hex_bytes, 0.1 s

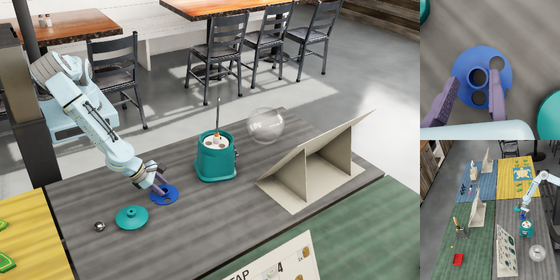R -141 844 870, 66 75 -3, -6 0 -100, 45. Base. Camera 879, 2 58 81, 100 -3 0

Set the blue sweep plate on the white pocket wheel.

7EE7F38308008008005F0800800800
